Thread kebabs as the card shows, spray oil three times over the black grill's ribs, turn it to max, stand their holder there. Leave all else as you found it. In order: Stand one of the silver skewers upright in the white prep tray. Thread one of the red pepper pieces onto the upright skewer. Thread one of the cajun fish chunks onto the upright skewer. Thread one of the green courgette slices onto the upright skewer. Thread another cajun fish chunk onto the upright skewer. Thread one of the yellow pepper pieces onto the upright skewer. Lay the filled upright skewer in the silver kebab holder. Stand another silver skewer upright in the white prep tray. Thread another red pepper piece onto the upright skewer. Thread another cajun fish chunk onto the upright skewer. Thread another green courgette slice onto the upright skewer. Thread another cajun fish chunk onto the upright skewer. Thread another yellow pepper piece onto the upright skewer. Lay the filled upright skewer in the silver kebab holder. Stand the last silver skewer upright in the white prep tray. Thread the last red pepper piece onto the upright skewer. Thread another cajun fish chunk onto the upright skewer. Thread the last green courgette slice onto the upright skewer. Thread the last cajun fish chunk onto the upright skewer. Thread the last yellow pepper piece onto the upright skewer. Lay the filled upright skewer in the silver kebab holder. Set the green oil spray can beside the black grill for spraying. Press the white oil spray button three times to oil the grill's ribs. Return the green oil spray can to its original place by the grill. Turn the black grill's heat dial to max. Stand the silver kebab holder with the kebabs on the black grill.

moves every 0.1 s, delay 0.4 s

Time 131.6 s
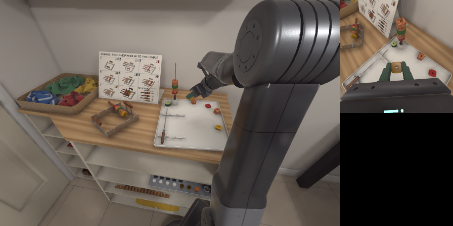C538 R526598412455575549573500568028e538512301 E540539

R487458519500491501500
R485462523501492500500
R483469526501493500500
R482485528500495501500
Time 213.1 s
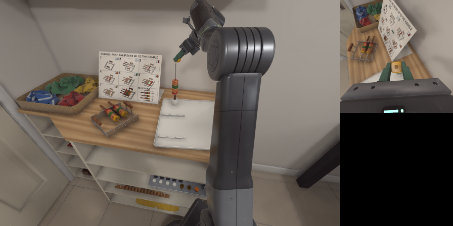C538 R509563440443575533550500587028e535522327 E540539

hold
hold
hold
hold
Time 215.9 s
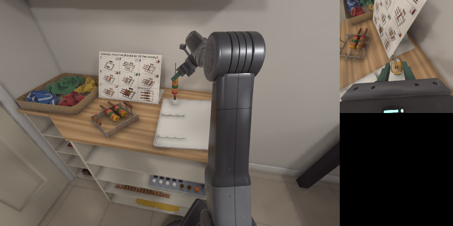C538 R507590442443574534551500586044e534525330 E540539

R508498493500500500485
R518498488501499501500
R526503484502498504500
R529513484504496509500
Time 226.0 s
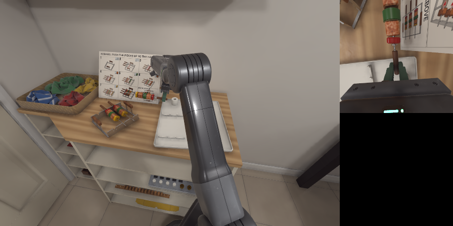C538 R492624436483599502511500599012e514541346 E540539

R487490491502499521500
R485488489502499524500
R485487489502500526500
R485485489503500526500
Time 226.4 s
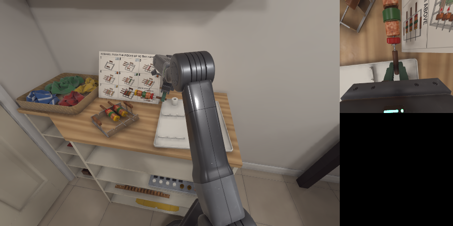C538 R490623435472596503511500599012e516539345 E540539

R485485489503500526500
R486485490502500525500
R488486491502499523500
R490488491502499519500
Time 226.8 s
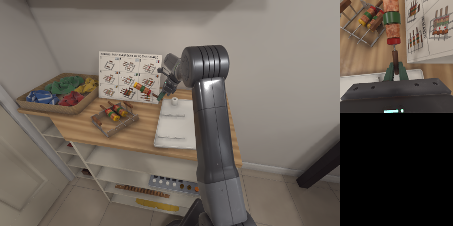C538 R483618431440580506510500599012e523534342 E540539

R492490492502500515500
R495493494501500511500
R497495496501500508500
R499497498
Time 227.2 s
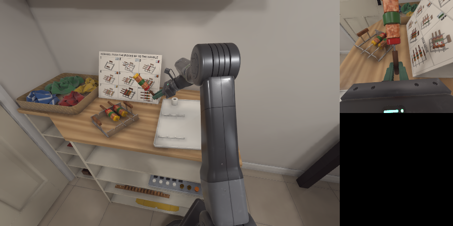C538 R477613427416554508509500600012e529533341 E540539

hold
hold
hold
hold
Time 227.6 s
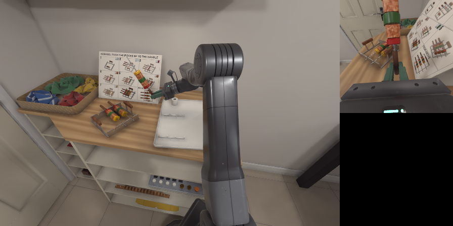C538 R475610425409541509510500600012e531533342 E540539

B498503500
B492513500
B484527500
B477538500
B473544500
B472545500
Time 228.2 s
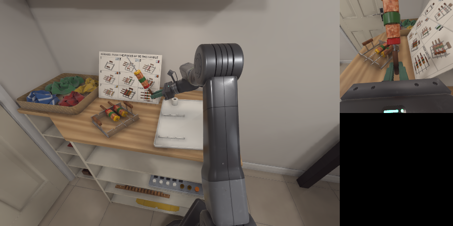C538 R475610426409540509510500600012e531533342 E540539

B475542500
B480533500
B487521500
hold
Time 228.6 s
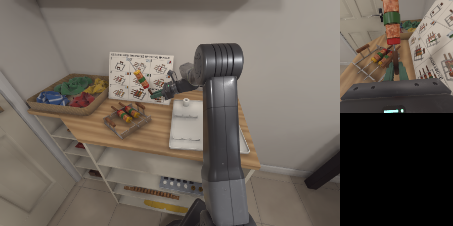C538 R475610425409541509510500600012e534533341 E540539

hold
hold
hold
hold
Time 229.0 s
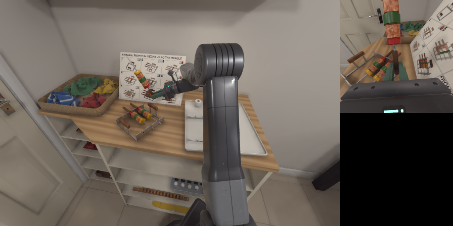C538 R476610425409541509510500600012e533533341 E540539

hold
hold
R497499497501496497500
R493500495501490493500
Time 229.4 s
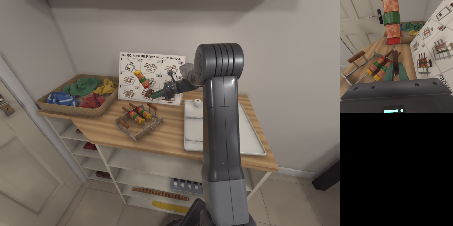C538 R475610426409541509510500600012e531533342 E540539

R489501492502484488500
R486502490503479484500
R483503488504474480500
R481503488506470478500
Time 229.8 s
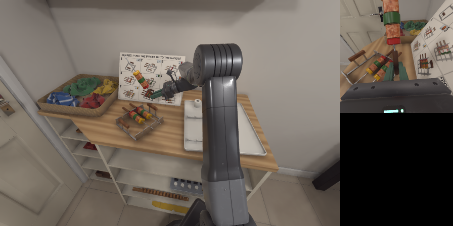C538 R474610425410544505505499600012e530533342 E540539

R480502488508468479500
R481501489510467481500
R481501491513466483500
R479500492514466486500
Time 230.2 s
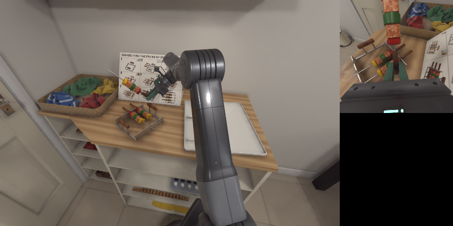C538 R467612421429567479469497595012e522537345 E540539

R478500492515466489500
R478500493515465491500
R477499494515464494500
R475500494515464496500
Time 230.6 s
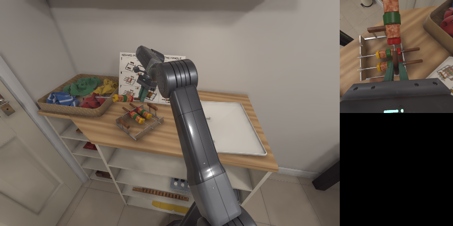C538 R459613417466588466426497567012e506546348 E540539

R474499494514463498500
R473498494512463500500
R473498495509463502500
R474498494507464502500
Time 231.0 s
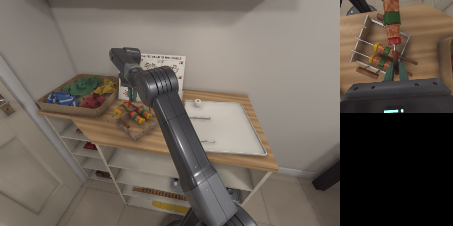C538 R449613415494597477402498517012e492550344 E540539

R476499494505467502500
R479500495504472502500
R485508496502479502500
R490515497501486501500
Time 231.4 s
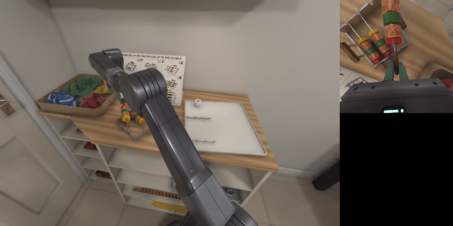C538 R437613413502600494408499460012e484549337 E540539

R495516498500493500500
R499512499
R501506499
R502501499
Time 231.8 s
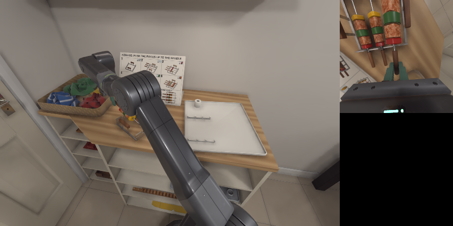C538 R428615411500600500430500428012e480549334 E540539

hold
hold
hold
hold
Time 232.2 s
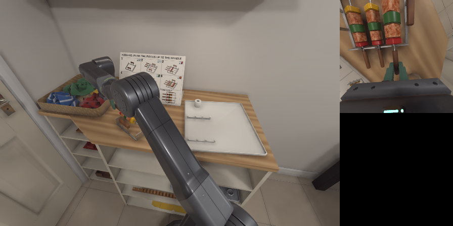C538 R427620411500600500433500426012e479550335 E540539

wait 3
R502508500499500499500
R502516500498500498500
R501518500
R501516500
R501511499
R501507499
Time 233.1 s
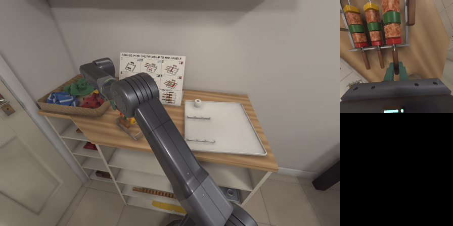C538 R427623411501600499433500426012e479551335 E540539

R501506499
R501506499500500500515
R501503499500500500513
hold
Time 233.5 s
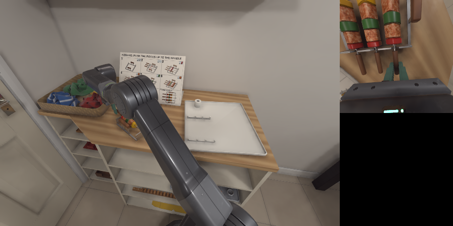C538 R427629411502600498433500426012e477553336 E540539

hold
hold
hold
hold
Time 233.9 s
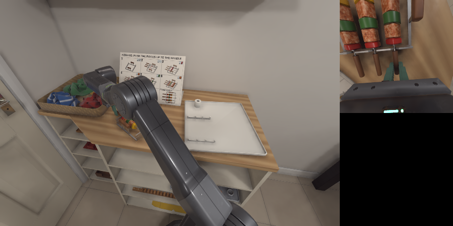C538 R427631411502600498433500426013e477554337 E540539

hold
E497500
E483497
E458493
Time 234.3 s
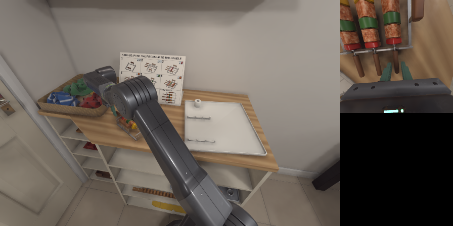C538 R427631411502600498433500426025e477554337 E540539

E428488
E399483
E374479
E355475
